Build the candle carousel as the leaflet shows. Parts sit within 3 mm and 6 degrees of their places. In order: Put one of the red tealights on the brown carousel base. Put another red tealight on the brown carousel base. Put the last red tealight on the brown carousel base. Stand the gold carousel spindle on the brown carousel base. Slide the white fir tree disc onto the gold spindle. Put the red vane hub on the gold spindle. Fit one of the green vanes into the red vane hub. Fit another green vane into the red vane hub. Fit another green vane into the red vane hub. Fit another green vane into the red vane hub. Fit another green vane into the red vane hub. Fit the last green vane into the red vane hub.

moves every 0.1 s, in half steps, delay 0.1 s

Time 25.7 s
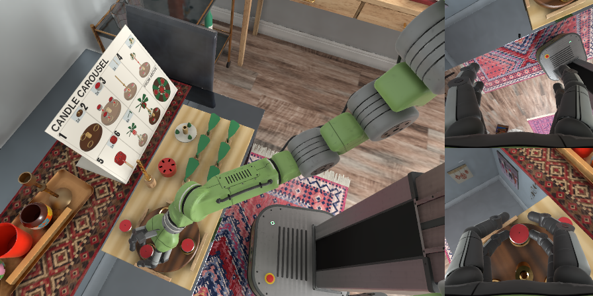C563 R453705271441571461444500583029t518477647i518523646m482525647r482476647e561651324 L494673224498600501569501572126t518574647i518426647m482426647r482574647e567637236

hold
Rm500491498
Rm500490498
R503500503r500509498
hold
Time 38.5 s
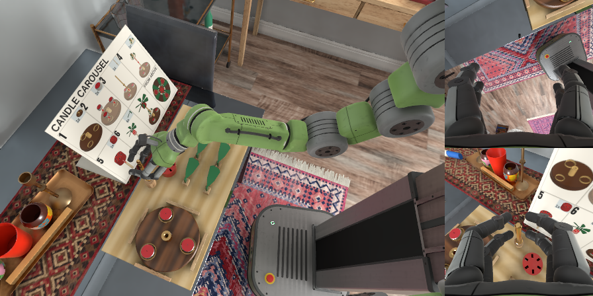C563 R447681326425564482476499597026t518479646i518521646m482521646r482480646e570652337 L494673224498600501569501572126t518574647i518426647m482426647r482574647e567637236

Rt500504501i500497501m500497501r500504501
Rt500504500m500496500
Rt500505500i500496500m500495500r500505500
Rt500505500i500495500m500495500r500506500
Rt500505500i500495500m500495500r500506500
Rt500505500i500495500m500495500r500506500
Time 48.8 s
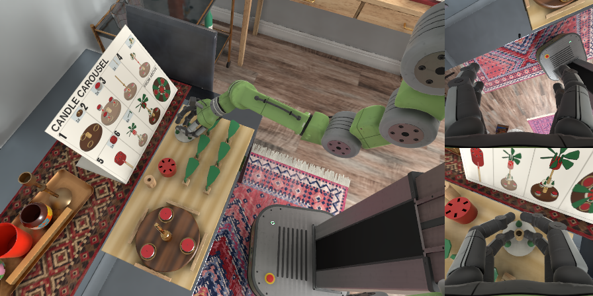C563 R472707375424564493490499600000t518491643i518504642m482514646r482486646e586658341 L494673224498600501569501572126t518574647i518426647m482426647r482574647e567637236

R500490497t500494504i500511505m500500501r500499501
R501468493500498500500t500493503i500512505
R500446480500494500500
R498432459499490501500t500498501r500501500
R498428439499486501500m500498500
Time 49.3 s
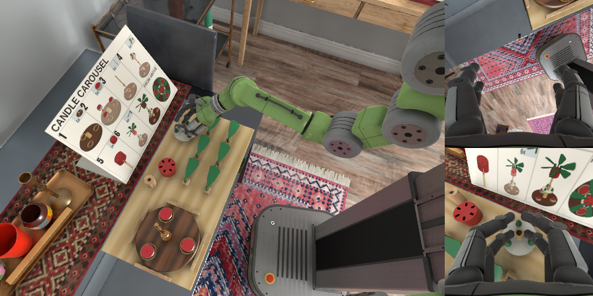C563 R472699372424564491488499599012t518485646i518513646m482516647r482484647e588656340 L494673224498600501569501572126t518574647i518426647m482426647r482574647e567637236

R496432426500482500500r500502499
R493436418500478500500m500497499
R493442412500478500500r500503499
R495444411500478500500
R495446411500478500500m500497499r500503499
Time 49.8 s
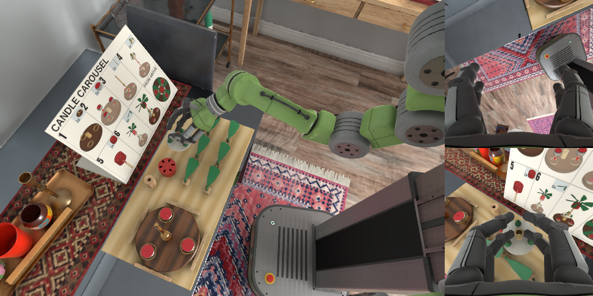C563 R470681350427564478471499596013t518485647i518514646m482515647r482484647e588654338 L494673224498600501569501572126t518574647i518426647m482426647r482574647e567637236

R495446411499478501500
R496446410497480500500r500504499
R496446410499480499500m500496499
R495446411500478500500
R495446411500478500500r500504499
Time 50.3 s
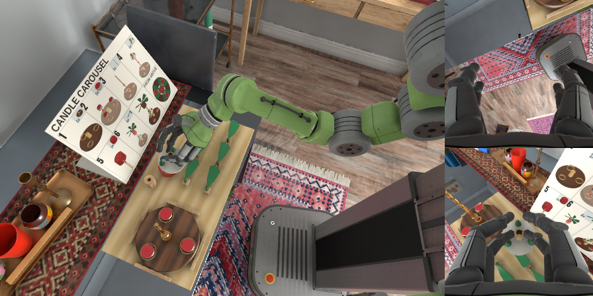C563 R469666325432565465453499588013t518485647i518514646m482515647r482485647e583650338 L494673224498600501569501572126t518574647i518426647m482426647r482574647e567637236

R495446411500480500500m500496498
R495446411499480501500
R496450410497478500500r500505498
R495454411499478499500m500495498
R495462411500480500500
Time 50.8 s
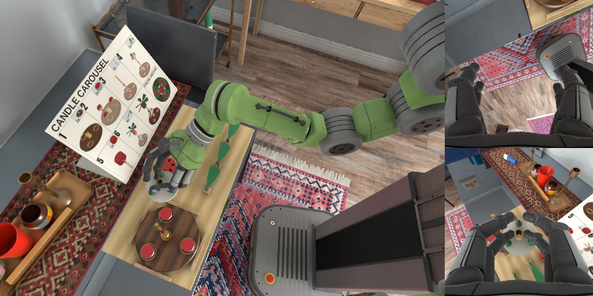C563 R467651300440565452437499578013t518485647i518514646m482515647r482485647e572645335 L494673224498600501569501572126t518574647i518426647m482426647r482574647e567637236

R498476419500484500500
R499496435500488500500r500505498
R500516458499492501500
R500532477499494501500
R501532490r500506498
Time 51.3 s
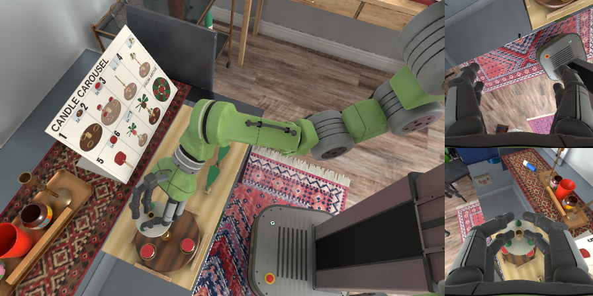C563 R466649282446565446429499570013t518485647i518514646m482515647r482485647e568644331 L494673224498600501569501572126t518574647i518426647m482426647r482574647e567637236

R503516497m500494498
hold
hold
hold
hold
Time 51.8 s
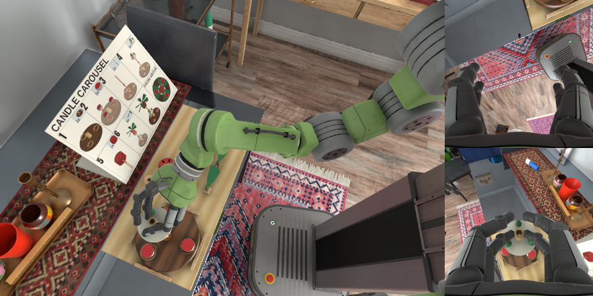C563 R466653282447565445428499569013t518485647i518514646m482515647r482485647e568644331 L494673224498600501569501572126t518574647i518426647m482426647r482574647e567637236

hold
R503500503
Rm500493498
Rr500507498
hold
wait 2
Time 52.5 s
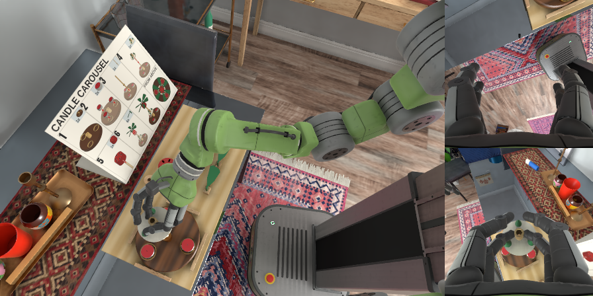C563 R466652282447565445428499569013t518485647i518514646m482515647r482485647e568644331 L494673224498600501569501572126t518574647i518426647m482426647r482574647e567637236

R503510503r500507498
R503516503500502500500
R503518503
R504520501m500492498
R504528501500502500500
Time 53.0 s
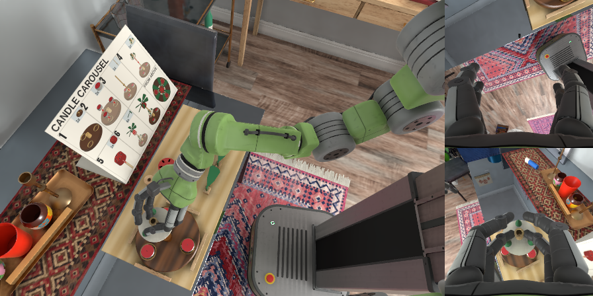C563 R466655282446565446429499570013t518485647i518514646m482515647r482485647e570645332 L494673224498600501569501572126t518574647i518426647m482426647r482574647e567637236

R501536501
R500550500
R500562500500502500500r500508498
R503568500m500492497
R503568500r500508497
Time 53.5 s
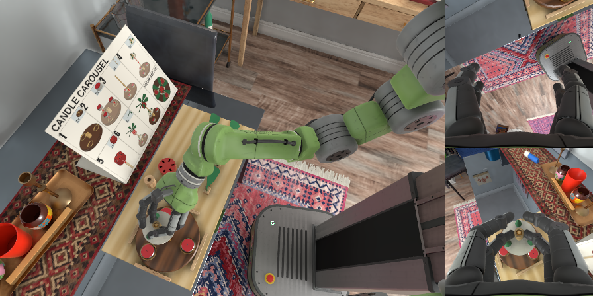C563 R466668282446565447430499571013t518485647i518514646m482515647r482485647e573649332 L494673224498600501569501572126t518574647i518426647m482426647r482574647e567637236

R503568500499502501500
R503566500
R503558500500502500500
R501544501500502500500m500492497
R501524501m500492496
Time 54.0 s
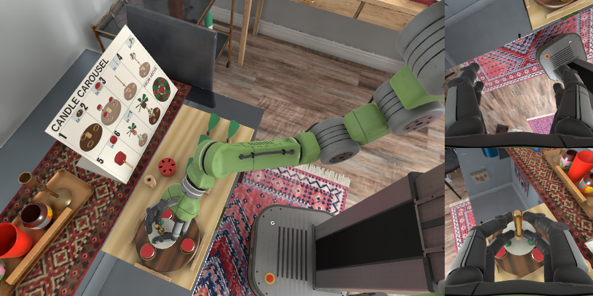C563 R466685282445565447431499572013t518485647i518514646m482515647r482485647e575652333 L494673224498600501569501572126t518574647i518426647m482426647r482574647e567637236

R501508501r500508496
hold
hold
Rr500509497
Rt500497500i500503500m500495497r500505497
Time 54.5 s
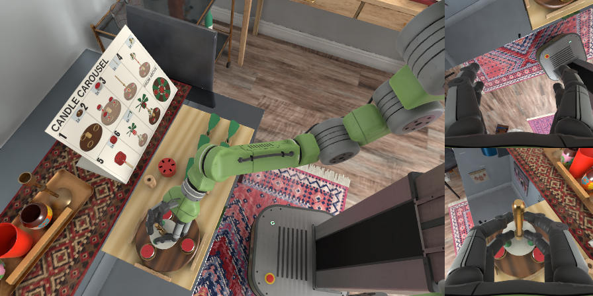C563 R466687282445565447431499572013t518485647i518514646m482515646r482485646e576652333 L494673224498600501569501572126t518574647i518426647m482426647r482574647e567637236

Rt500492500i500509500m500502498r500499498
Rt500487499i500514500m500510498r500491498
Rt500484500i500517500m500518499r500483499
Rt500483500i500518500m500523501r500477501
Rt500486500i500514500m500518502r500481502
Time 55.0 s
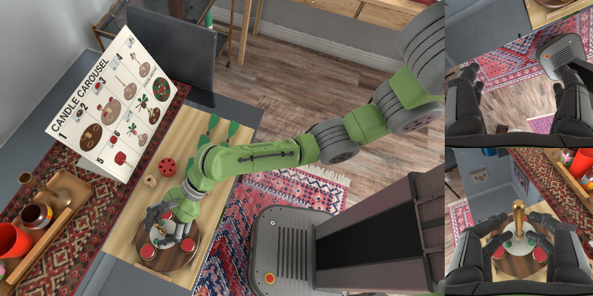C563 R466687282445565447431499572045t518469647i518530646m482527645r482474645e576652333 L494673224498600501569501572126t518574647i518426647m482426647r482574647e567637236

Rt500492500
hold
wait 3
R503500500
R504498501
R513488513
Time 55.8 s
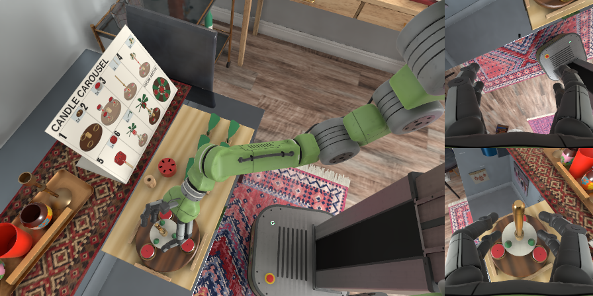C563 R466687282445565447431499572066t518459647i518541646m482541646r482459646e576652333 L494673224498600501569501572126t518574647i518426647m482426647r482574647e567637236

R524476524
R530474535
R526478542500502500500
R513494558500508500500
R499508572500514500500
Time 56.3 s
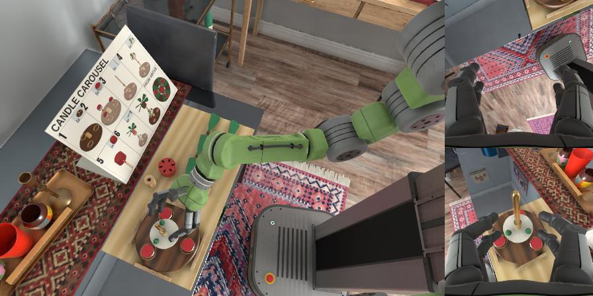C563 R472681290444565448432499573066t518459647i518541646m482541646r482459646e583652335 L494673224498600501569501572126t518574647i518426647m482426647r482574647e567637236

R487520585500522500500
R480530592500526500500
R477536595500530500500
R474538595500530500500
R473538594500530500500
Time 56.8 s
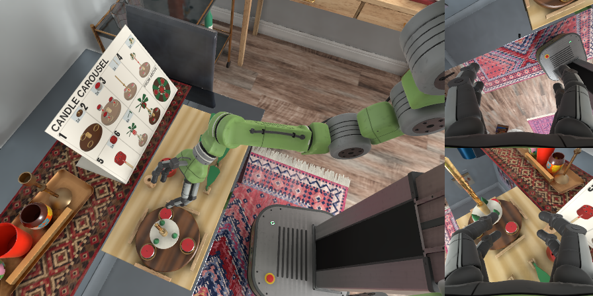C563 R467687315434564461450500586066t518459647i518541646m482541646r482459646e585653337 L494673224498600501569501572126t518574647i518426647m482426647r482574647e567637236

R474540589501530501500
R478546582501530501500
R482550569501526501500
R489552545501520501500
R493546524501512501500
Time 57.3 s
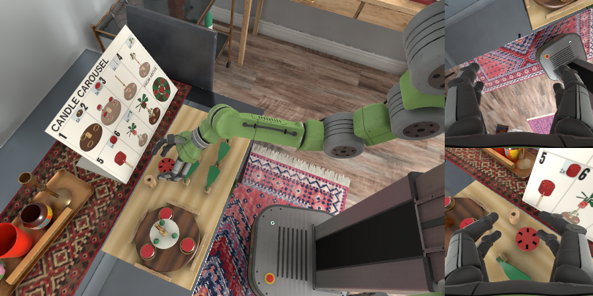C563 R460699337426564479472500596066t518459647i518541646m482541646r482459646e582655338 L494673224498600501569501572126t518574647i518426647m482426647r482574647e567637236

R499530507500506500500
hold
hold
hold
R501514501
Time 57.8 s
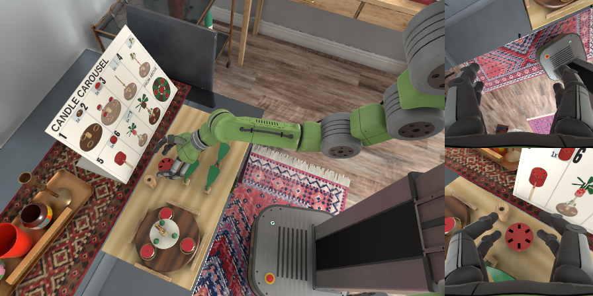C563 R460704339426564482476500597066t518459647i518541646m482541646r482459646e582656339 L494673224498600501569501572126t518574647i518426647m482426647r482574647e567637236

R501524501
R503528500
R503524500
R503514500
R501506501
